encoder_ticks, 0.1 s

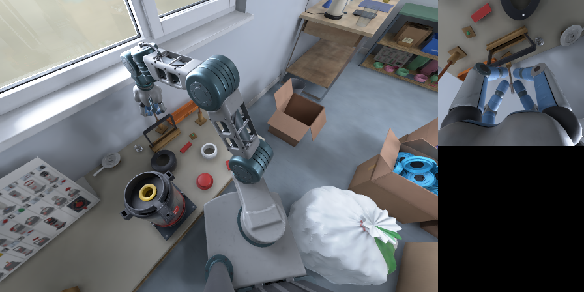R joints -6 -42 25 80 4 59 -18, 573 379 275, 22 19 -96, 44 86 27, 21, tips 0 -21 157, 19 0 156, 0 19 156, -19 0 156. Torso joints 587. Base. Camera 9 153 785, 53 -8 -84, -14 -99 0
1980,1571,2327,2958,2094,2718,1846,21,0,-21,157,19,0,156,0,19,156,-19,0,156,587,0,0,2048

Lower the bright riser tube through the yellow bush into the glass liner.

1992,1596,2383,2909,2080,2655,1626,26,0,-22,158,22,0,157,0,23,158,-22,0,157,587,0,0,2048
